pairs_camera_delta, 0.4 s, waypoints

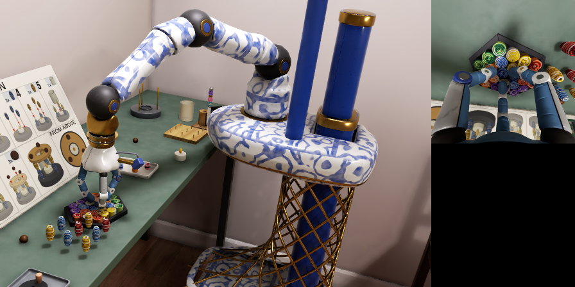R -283 135 1134, -13 91 40, -62 24 -75, 25, tips 0 -21 146, 17 10 146, -18 9 147. Base. Camera 1405, 10 -92 -39

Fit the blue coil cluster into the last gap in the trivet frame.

position x=+3 y=-26 z=-12 rotation rx=+0.0 ry=+0.7 rz=-0.2 grip=+1 thumb thumb_x=+0 thumb_y=+0 thumb_z=+0 index index_x=+0 index_y=+0 index_z=+0 middle middle_x=-1 middle_y=+1 middle_z=+0 | base forward=+0 left=-1 turn_left=+0.0
